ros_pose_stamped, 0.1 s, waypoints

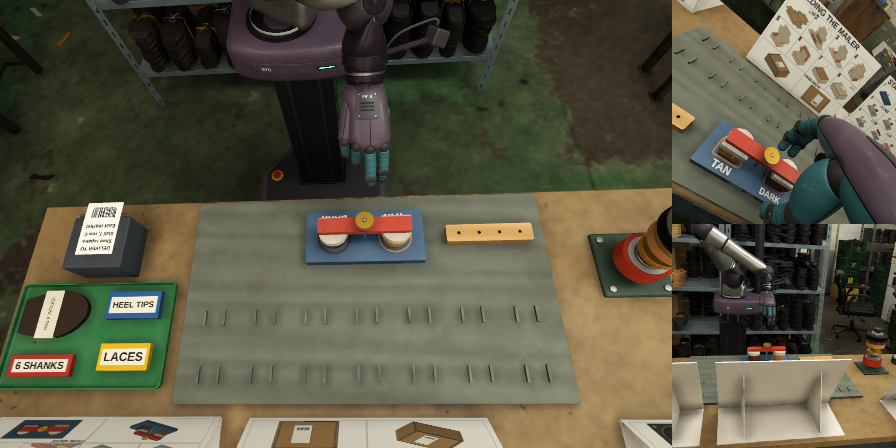R 370 170 1061, 0 0 -100, 100 0 0, 61, tips 15 9 124, 24 84 125, 6 85 125, -10 40 66, -21 39 60. Base. Camera 735 142 1634, -39 -6 -92, 0 100 -7
pose: {position: {x: 0.3703, y: 0.1703, z: 1.0608}, orientation: {x: 0.707, y: 0.707, z: -0.001, w: 0.002}}
gripper: {position: 0.0608}
thumb: {thumb_x: 0.0150, thumb_y: 0.0087, thumb_z: 0.1239}
index: {index_x: 0.0237, index_y: 0.0843, index_z: 0.1249}
middle: {middle_x: 0.0065, middle_y: 0.0846, middle_z: 0.1251}
ring: {ring_x: -0.0098, ring_y: 0.0403, ring_z: 0.0660}
little: {little_x: -0.0212, little_y: 0.0387, little_z: 0.0598}
base: {forward: 0.0000, left: 0.0000, turn_left: 0.000}

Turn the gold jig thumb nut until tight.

finished: true
